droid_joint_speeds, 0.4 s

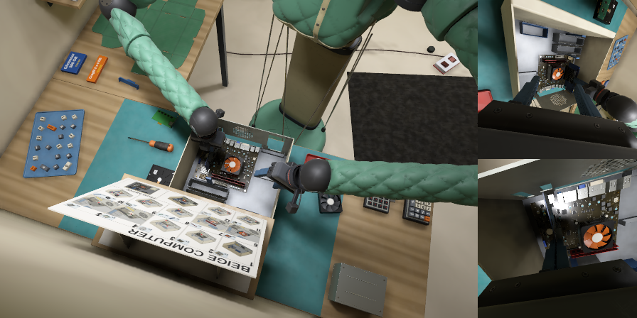R joints 61 37 -90 113 62 -83 -123, 616 -61 110, -1 0 -100, -34 94 1, 1. L joints 84 64 -107 124 85 -39 71, 632 194 246, 15 -55 -82, 21 -79 57, 68. Torso joints 915. Base. Camera 901 297 1138, -28 -23 -93, -60 80 -1

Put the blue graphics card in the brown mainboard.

[-0.01, 0.00, -0.01, -0.02, -0.01, 0.01, -0.01, 1.00, 0.00, 0.00, 0.00, -0.01, 0.01, 0.00, 0.00, 0.38, -0.001, 0.000, 0.000, 0.000]
